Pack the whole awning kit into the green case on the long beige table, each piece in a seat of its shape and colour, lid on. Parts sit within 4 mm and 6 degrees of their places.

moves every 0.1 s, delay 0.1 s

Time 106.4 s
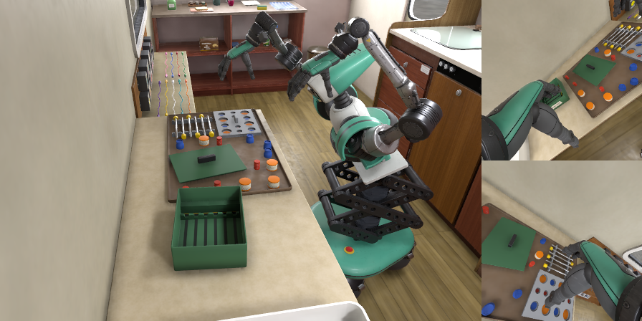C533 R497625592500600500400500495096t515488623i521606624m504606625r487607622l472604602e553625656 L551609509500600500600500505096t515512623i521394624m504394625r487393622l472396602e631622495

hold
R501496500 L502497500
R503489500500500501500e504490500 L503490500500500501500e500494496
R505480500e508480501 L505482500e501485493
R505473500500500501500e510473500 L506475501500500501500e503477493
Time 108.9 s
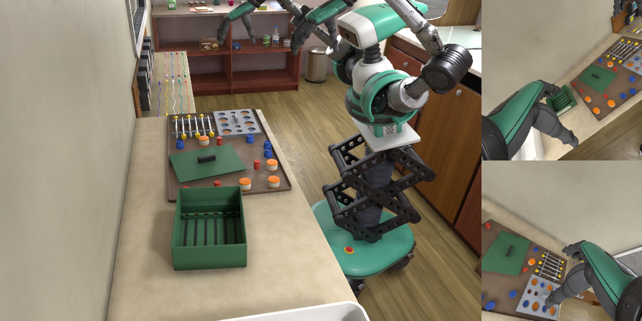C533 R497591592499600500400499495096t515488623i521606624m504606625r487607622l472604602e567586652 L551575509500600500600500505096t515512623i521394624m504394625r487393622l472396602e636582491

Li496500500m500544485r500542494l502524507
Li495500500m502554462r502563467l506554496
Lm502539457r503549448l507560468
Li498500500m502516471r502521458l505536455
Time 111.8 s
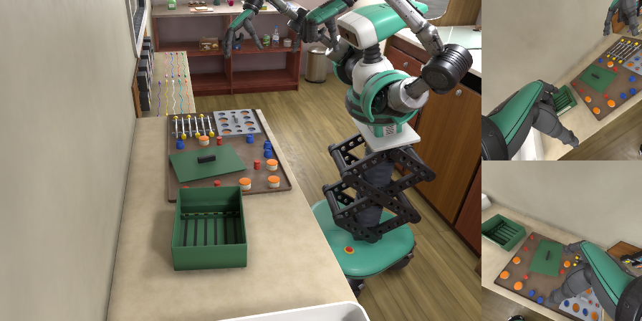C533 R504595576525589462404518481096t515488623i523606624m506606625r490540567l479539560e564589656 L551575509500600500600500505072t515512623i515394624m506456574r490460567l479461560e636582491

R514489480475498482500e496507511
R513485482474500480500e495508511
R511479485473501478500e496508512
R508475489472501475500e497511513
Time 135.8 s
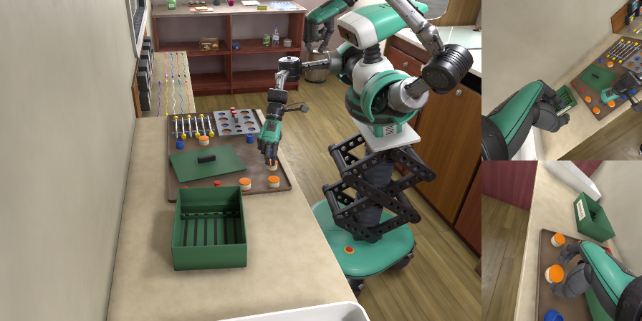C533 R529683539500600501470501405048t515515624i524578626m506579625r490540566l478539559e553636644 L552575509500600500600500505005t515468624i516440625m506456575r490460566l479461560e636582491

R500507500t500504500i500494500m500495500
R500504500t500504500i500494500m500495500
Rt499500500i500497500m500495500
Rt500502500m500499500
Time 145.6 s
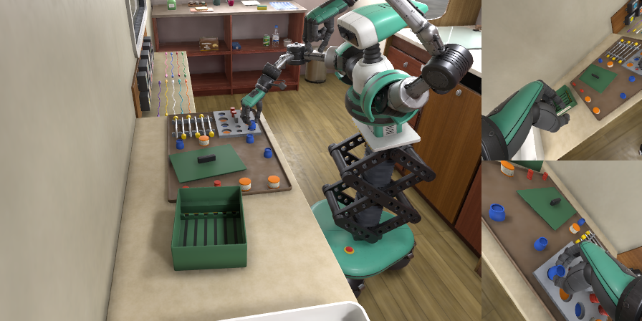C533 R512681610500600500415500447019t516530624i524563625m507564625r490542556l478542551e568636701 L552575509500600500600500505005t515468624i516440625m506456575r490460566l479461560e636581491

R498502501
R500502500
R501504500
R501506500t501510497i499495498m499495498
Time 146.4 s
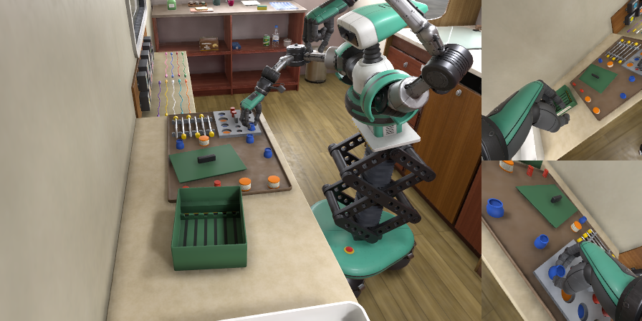C533 R512685611500600500415500447021t516528624i524564625m506565625r490542556l478541551e568638701 L552575509500600500600500505005t515468624i516440625m506456575r490460566l479461560e636581491

Rt500498500i500503500m500503500
Rt500494500i500506500m500506500r500499501l500499501
Rt500492500i500508500m500507500r500499504l500499504
Rt500495500l500499503
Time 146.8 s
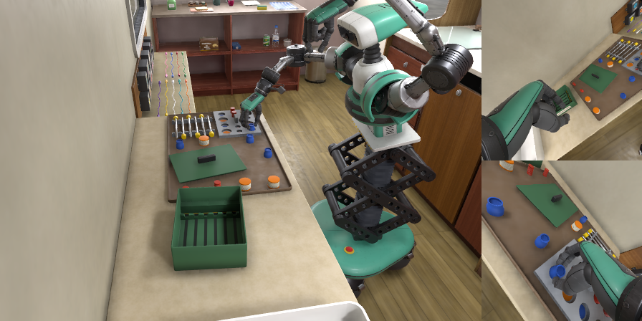C533 R512685611500600500415500447026t515526624i524567625m506567625r490542556l478541551e568638701 L552575509500600500600500505005t515468624i516440625m506456575r490460566l479461560e636581491

Ri500503500r500499507l501499506
R500498500500499500500r500499505
R501491497500498500500r500499504
R503484491500497500500r500500502
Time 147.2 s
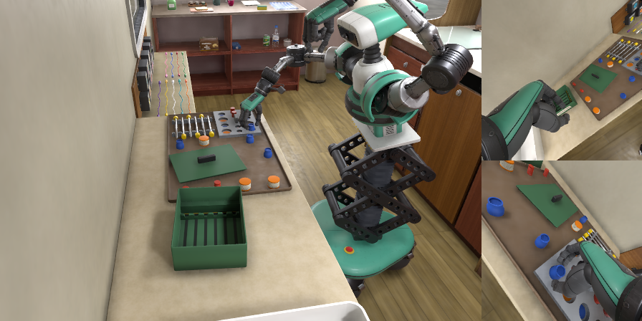C533 R512685611500600500416500446038t515520624i524574625m506574625r490540564l479539558e568638701 L552575509500600500600500505005t515468624i516440625m506456575r490460566l479461560e636581491

R507483478500492500500l500500501e490492488
R510487467500487500500e486493481
R512492460500484500500e485497478
R513496458500483500500e485500474
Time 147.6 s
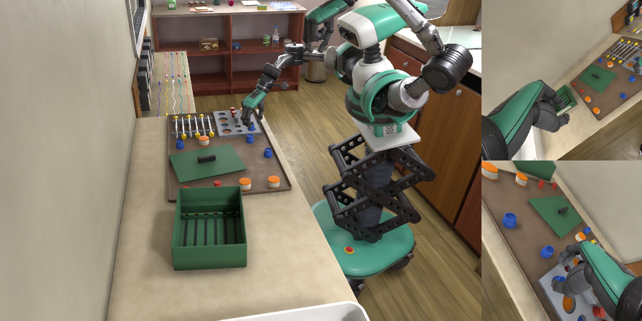C533 R514679602500600501422500437038t515520624i524574625m506574625r490540566l479539559e564635697 L552575509500600500600500505005t515468624i516440625m506456575r490460566l479461560e636581491

R512499458500483500500e485501472
R512500459499483500500
R513500459499484500500
R512499458499484500500
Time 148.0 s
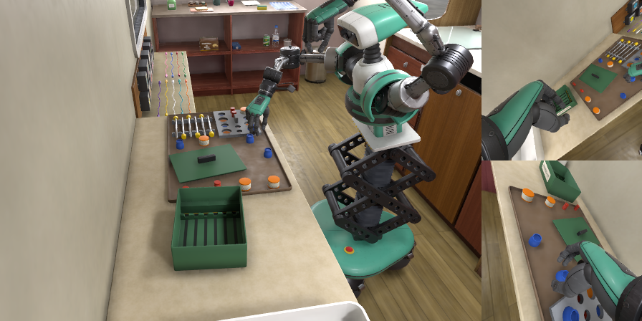C533 R519678586500600501439501421038t515520624i524574625m506574625r490540566l479540559e558636684 L552575509500600500600500505005t515468624i516440625m506456575r490460566l479461560e636582491

R512500459500484500500
R512501462500485500500
R510503470499488500500e495501475
R506504480499492500500
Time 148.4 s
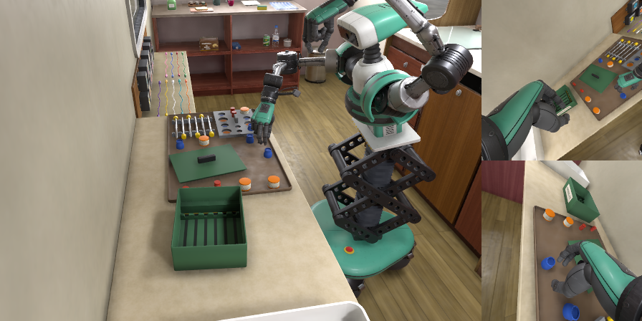C533 R525678566501600501462501407038t515520624i524574625m506574625r490540566l479540559e554637670 L552575509500600500600500505005t515468624i516440625m506456575r490460566l479461560e636581491

R503502490499496501500
hold
R500500501500500500500
hold
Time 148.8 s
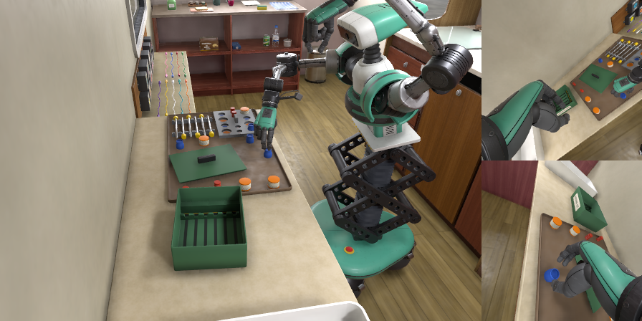C533 R527679560500600500470500405038t515520624i524574625m506574625r490540566l479540559e553637665 L552575509500600500600500505005t515468624i516440625m506456575r490460566l479461560e636581491

hold
R500507500
R500513501t500502500i500497500m500497500
R500514501t500505500i500495500m500495500
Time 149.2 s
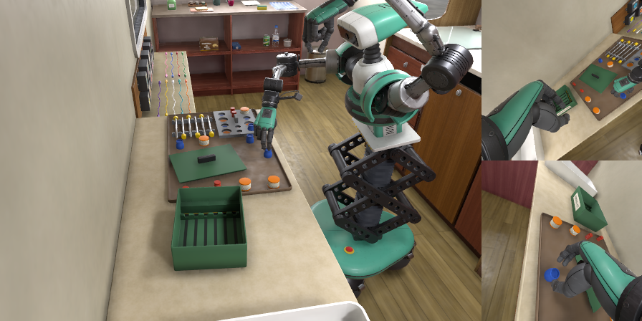C533 R527681560500600500469500405038t515520624i524574625m506574625r490540566l479540559e553638665 L552575509500600500600500505005t515468624i516440625m506456575r490460566l479461560e636581491

R500510500m500495500
R501507500t500504500i500495500m500495500
R501504500t500504500i500495500m500495500
Ri500495500m500495500
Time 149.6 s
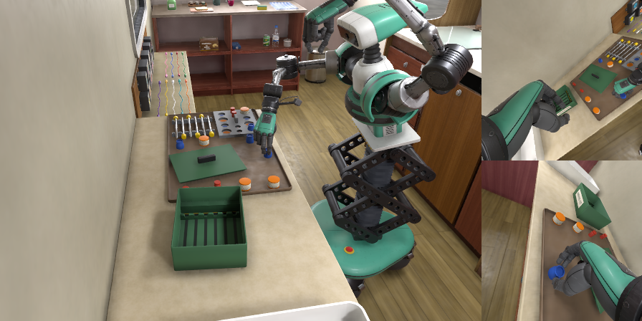C533 R527686561500600500469500405028t515525624i524568625m506568625r490540566l479540559e553641665 L552575509500600500600500505005t515468624i516440625m506456575r490460566l479461560e636582491

Rt499504500i500495500m500495500
Rt499499500i500495500m500500499
Ri500495500m500501500
R500498500t500503500i499499500m500498500
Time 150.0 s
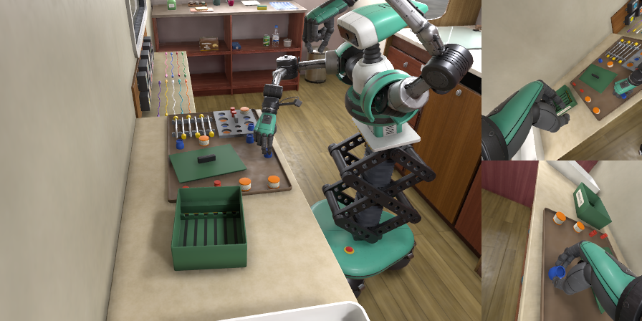C533 R527686561500600500469500405022t515527625i524562626m506564626r490540566l479540559e553641665 L552575509500600500600500505005t515468624i516440625m506456575r490460566l479461560e636581491

R499489502t501510498i499498499m500495499r500500499l500500499
R499477505t502514497i499497498m500494498r500500497l500500497
R496467516500502500500t501512497i499496498l501500497
R493464528500504500500i499495499m499494498r500500497e503482523
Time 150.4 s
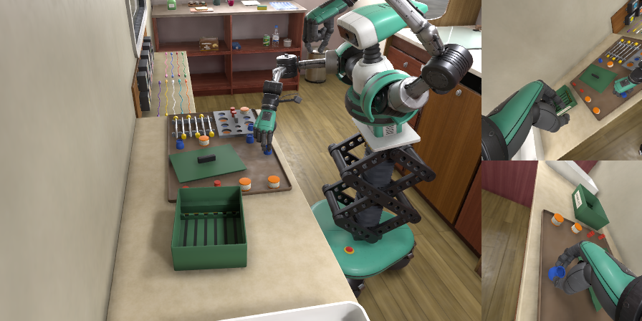C533 R526681562500600500469500405020t515528624i524562625m507564626r490540565l478540558e553639666 L552575509500600500600500505005t515468624i516440625m506456575r490460566l479461560e636582491

R490473541500505500500t501511497i499494499m499493498r500500497l501501498e507486534
R488486550500506500500t501513496i499493498m500492497l500500498e511494540
R487495554500507499500t501514496m500492497r500500497l500500498e515500542
R486498555500507499500t501515496i499493498l500500498e518501541
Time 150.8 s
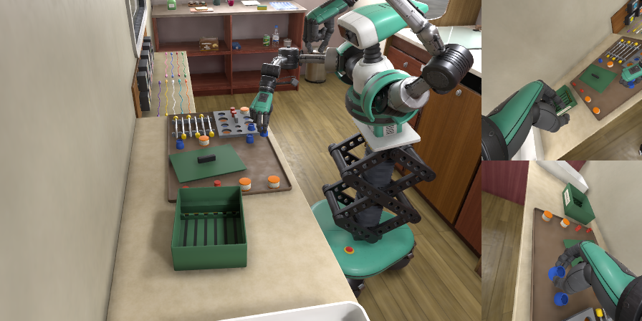C533 R522670578500600500462500407019t515528624i524561625m506563626r490540561l479540555e556634680 L552575509500600500600500505005t515468624i516440625m506456575r490460566l479461560e636582491

R487499554501507500500r500501497l500501498e520501538
R487500554501507500500l500501498e522501536
R487500554500507500500l500501498e523500533
R487500554500507500500r499501499e524500530
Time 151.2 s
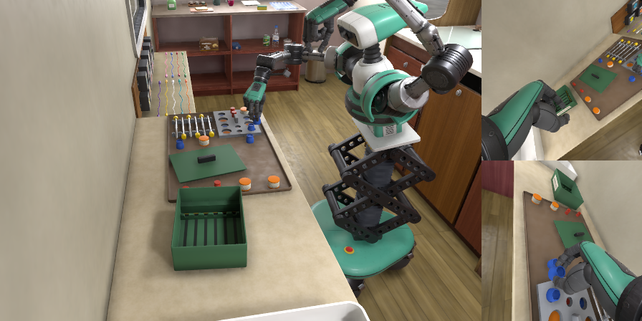C533 R516669602500600500452500412019t515528624i524561625m506563626r490541558l479541552e565634697 L552575509500600500600500505005t515468624i516440625m506456575r490460566l479461560e636581491

R486500554501507499500e524499527
R486502554501506499500
R488512550500506500500r500501499
R489520544500506500500
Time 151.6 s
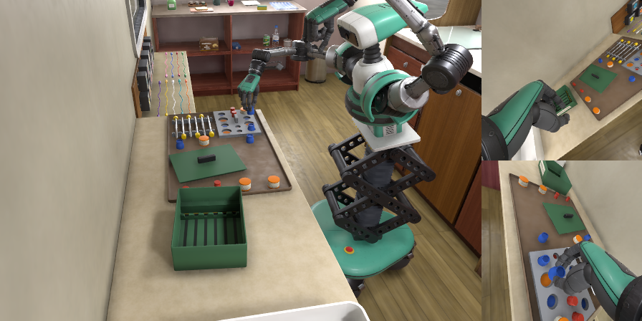C533 R510670626501600500444500417019t515528624i524561625m506563626r490542557l478541551e576634710 L552575509500600500600500505005t515468624i516440625m506456575r490460566l479461560e636582491

R493524528501504500500
R497522512
R499513503
hold
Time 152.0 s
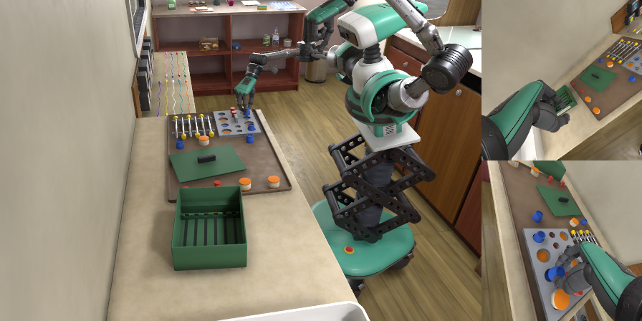C533 R507679639500600500439501421019t515528624i524561625m506563626r490542556l478541551e582637715 L552575509500600500600500505005t515468624i516440625m506456575r490460566l479461560e636582491

hold
hold
R501502499
R501504498
R500506498
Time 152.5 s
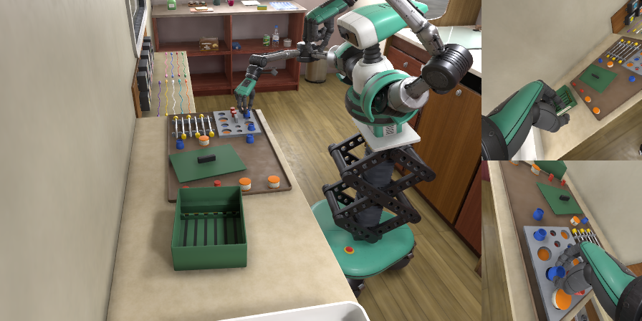C533 R507681639500600501439501421019t515528624i524561625m506563626r490542556l478541551e582638715 L552575509500600500600500505005t515468624i516440625m506456575r490460566l479461560e636582491

R500507499t500511497i499495498m500494497
R500507500t500504499i500498499m500498499
R500506500t500499500i500501500m500501500
R500504500t500499500i500502500m500501500
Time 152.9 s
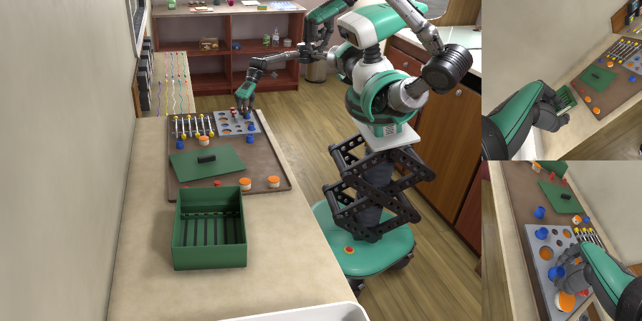C533 R507684638500600501439501421019t515528624i524561625m506564625r490542556l478541551e582639715 L552575509500600500600500505005t515468624i516440625m506456575r490460566l479461560e636582491

R501502500t500499500i500502500m500502500
Rt500498500i500503500m500503500
Rt500495500i500507500m500506500r500499501l500499501
Rt500492500i500510500m500508500r500499504l501498503
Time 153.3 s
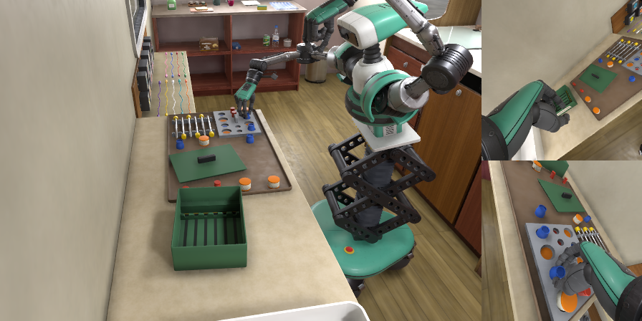C533 R507685638500600501439501421024t515526624i524564625m506566626r490542556l478541551e582639715 L552575509500600500600500505005t515468624i516440625m506456575r490460566l479461560e636582491

Rt500495500l501498505
Rt500498500r500499507
R500498500r500499505
R500489498r500499504l500500502
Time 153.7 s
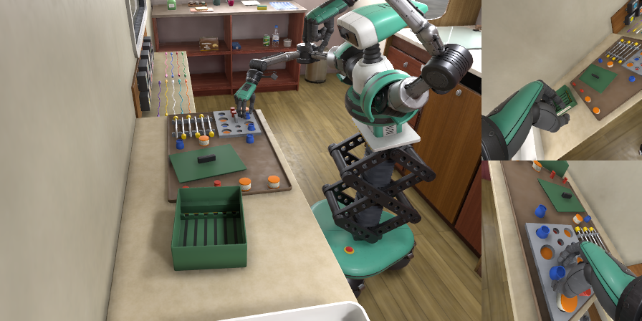C533 R507685638500600501439501421039t515519624i524574625m506574626r490541561l479539556e582639715 L552575509500600500600500505005t515468624i516440625m506456575r490460566l479461560e636582491

R500479492r500500502e495492497
R501475477l500500502e487490491
R502477461r500500501
R503486451l500500502
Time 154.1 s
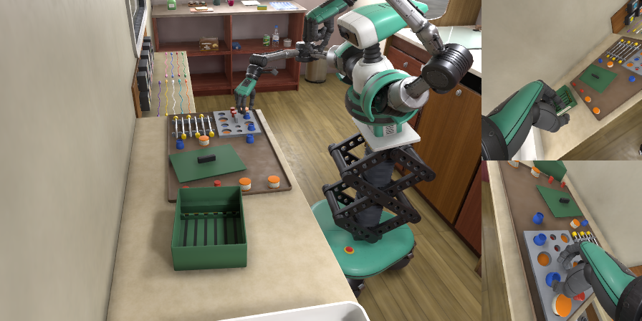C533 R507678634500600501439500421039t515519624i524574625m506574626r490540565l478539558e579636713 L552575509500600500600500505005t515468624i516440625m506456575r490460566l479461560e637581491

R503493448
R503498447
R503500446e474498467
R503503447e476498465
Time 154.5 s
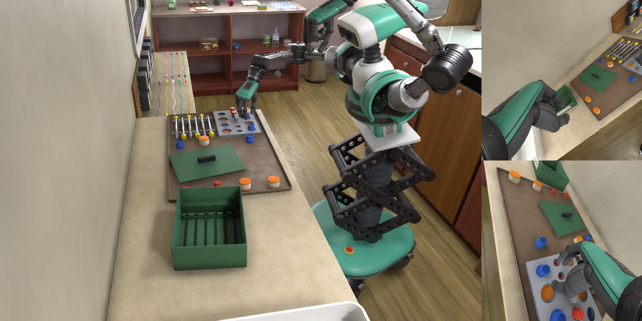C533 R508674611500600501439501421039t515519624i524574625m506574626r490540566l478539560e568636701 L552575509500600500600500505005t515468624i516440625m506456575r490460566l479461560e636581491

R503507451e480501466
R503512464e487504475
R502514479
R501509492
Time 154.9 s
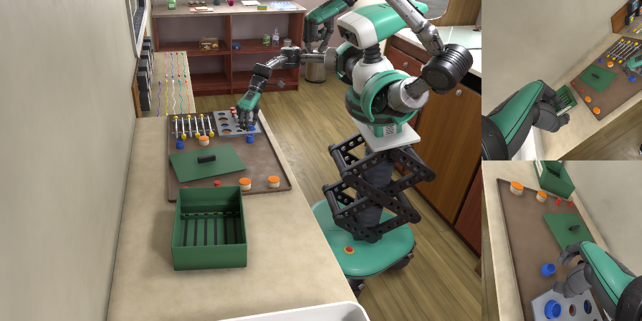C533 R510677591500600501439501421039t515520624i524574625m506574626r490540566l478539560e559636687 L552575509500600500600500505005t515468624i516440625m506456575r490460566l479461560e636582491

R501503498
hold
hold
R499506500
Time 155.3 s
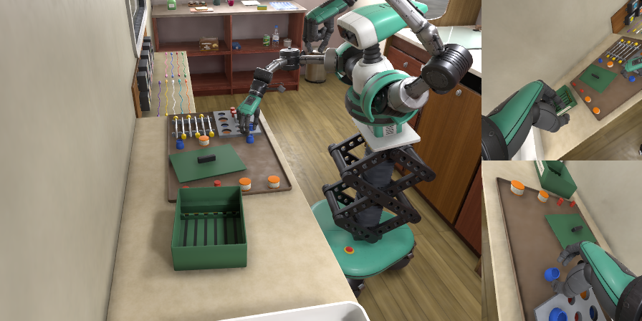C533 R510680589500600501439501421039t515520624i524574625m506574626r490540566l478539560e558637685 L552575509500600500600500505005t515468624i516440625m506456575r490460566l479461560e636582491

R499512500t500503500i500497500m500497500
R500513500t500505500i500495500m500494500
R501511500t500505500i500495500
R500508501t500504500i500495500m500494500
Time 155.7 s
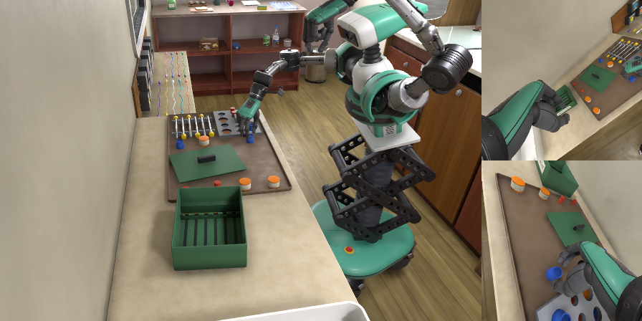C533 R510683589500600501439501421034t515522624i524571625m506571626r490540566l478539560e559639685 L552575509500600500600500505005t515468624i516440625m506456575r490460566l479461560e636582491

R500504501t500504500i500495500m500494500
R500501500t500504500i500495500m500494500
Rt500504500i500495500m500494500
Rt500499500i500495500m500499500
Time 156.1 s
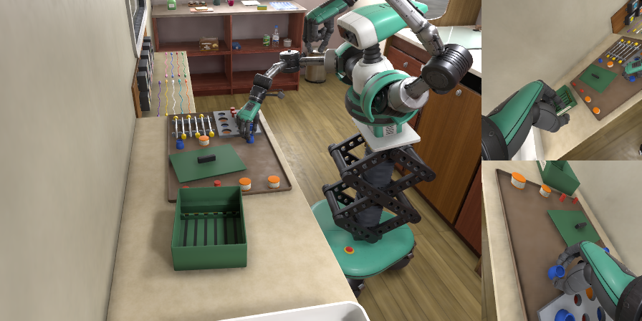C533 R510686589500600501439501421023t515527625i524565625m506564626r490540566l478539560e559640685 L552575509500600500600500505005t515468624i516440625m506456575r490460566l479461560e636582491

Rt500502500i500499500m500498499
R500498500t501508498i499498499m500496498r500500499l501500499
R500490502t501514497i499497499m500494498r500500497l501500497
R498479505t501512497i499496499
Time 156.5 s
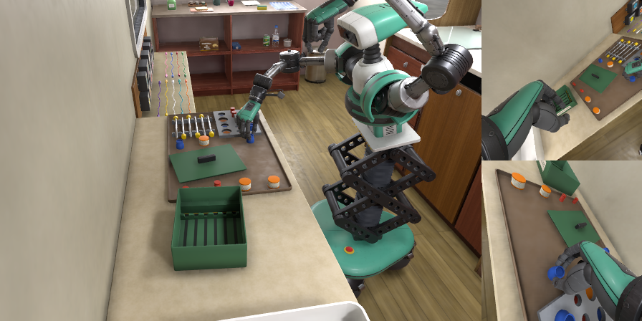C533 R510686589500600501439501421021t515526625i524563626m506562626r490540566l478539560e559640685 L552575509500600500600500505005t515468624i516440625m506456575r490460566l479461560e636582491

R492471516i499495498r500500497l501500497
R485469527i499494498m499493497r500500497l501501497
R479478538r500500497e509490518
R476489544e511494520
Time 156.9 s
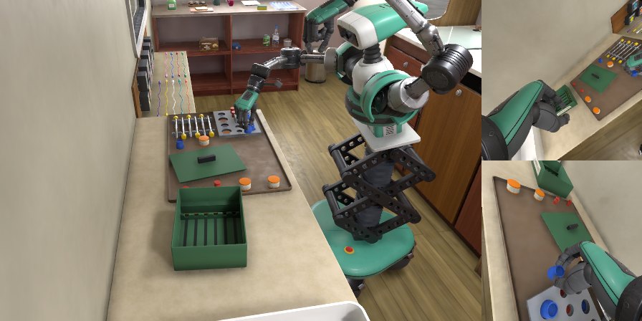C533 R506675595500600501439501421019t515528624i524563625m506562626r490540562l479539556e560636689 L552575509500600500600500505005t515468624i516440625m506456575r490460566l479461560e636582491

R475496547t500511497m500494498r500500497l500500498e511499519
R475499547e510502516
R475499547e510502514
R475499547r500501498l500501498e508500511
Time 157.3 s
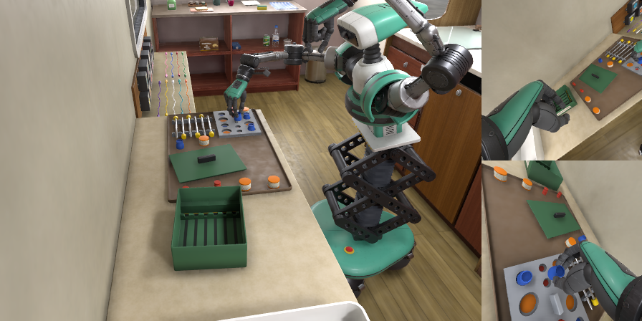C533 R495672615500600501439501421019t515528624i524563625m506562626r490540559l479540553e564635697 L552575509500600500600500505005t515468624i516440625m506456575r490460566l479461560e636582491

R476501547t500512497
R475502547m500493497
R476508544t501514496i499493498r499501499l500501499
R479515539t501515496m500492497
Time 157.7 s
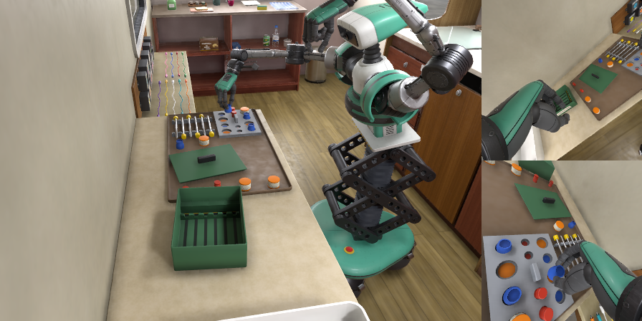C533 R485672636500600500439501421019t515528624i524563625m506562626r491541557l479541551e567636700 L552575509500600500600500505005t515468624i516440625m506456575r490460566l479461560e636582491

R487519526r499502499l500501500
R494518513
R498511504
R499503501
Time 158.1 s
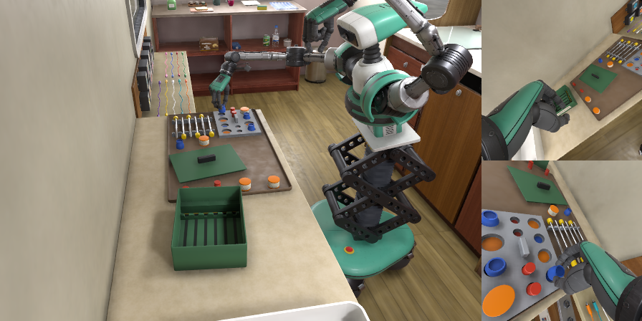C533 R478680648501600500439501421019t515528624i524563625m506562626r490542556l478542551e567639700 L552575509500600500600500505005t515468624i516440625m506456575r490460566l479461560e636582491

hold
hold
R500501499
R500503500
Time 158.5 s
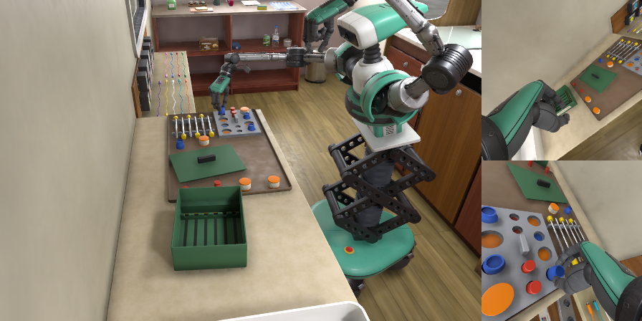C533 R478681648500600501439501421019t515528624i524563625m506562626r490543556l478542551e567639700 L552575509500600500600500505005t515468624i516440625m506456575r490460566l479461560e636582491

R500505500
R500506500t501511497i499495498m500494497
R500507500t500504499i500498499m500498499
R500506500t500499500i500501500m500501500
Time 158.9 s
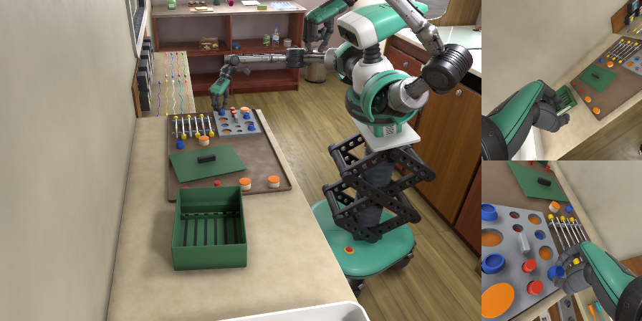C533 R478683648501600501439501421019t515528624i524563625m507562626r490543556l478542551e567640700 L552575509500600500600500505005t515468624i516440625m506456575r490460566l479461560e636582491

R500504500t500499500i500501500m500501500
Rt500499500i500502500m500502500
Rt500498500i500503500m500502500
Rt500495500i500506500m500507500r500499501l500499501
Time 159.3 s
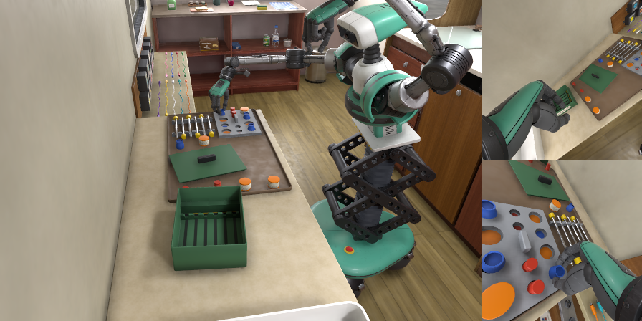C533 R478685648500600501439501421023t515526624i524565625m507564626r490543556l478542551e567641700 L552575509500600500600500505005t515468624i516440625m506456575r490460566l479461560e636582491

Rt500493500i500508500m500510500r501497503l500500503
Rt500496500m500507500r500498506l500499504
Rt500498500l501498506
R501498500i499501500r500500503e501496502 L500501500
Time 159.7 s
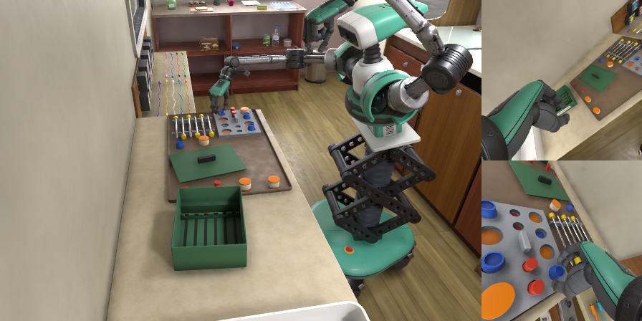C533 R478685648500600501439501421038t515520624i524573625m507573626r490540561l478541554e567641700 L552575509500600500600500505005t515468624i516440625m506456575r490460566l479461560e636582491

R501489500r500500502l500500502e500492502 L496509502500498500500
R501477500500501500500t500504500i500498500m500496499r500500504l500499502 L491519503500496500500
R504463500500504500500t500503500i500500501m500498499 L485531505500493500500
R510454502500507500500t501507499i500498500m500496499r500500501l501499500 L481540507500491500500
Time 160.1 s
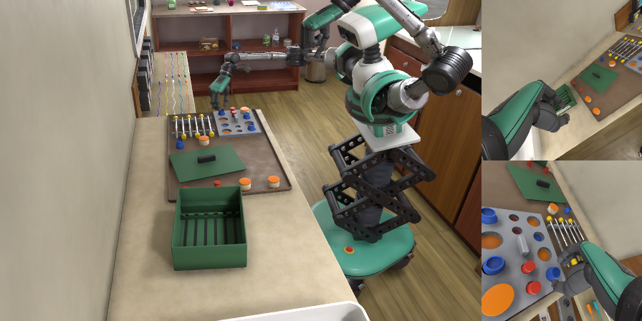C533 R478678648501600501438501422035t515522624i524572625m507571625r490540565l478539559e567638700 L549581510500600500600500509005t515468624i516440625m506456575r490460566l479461560e636583490

R518460504500512500500t500502500i500497500m500498500r500500501l501500501 L479545508500490500500
R524472505500517500500t500504499r500501500l501500500 L478546508500490500500
R527480506500519500500t500499500r500500501l500500501 L478546509500490501500
R527482506500519500500 L478546509500490501500
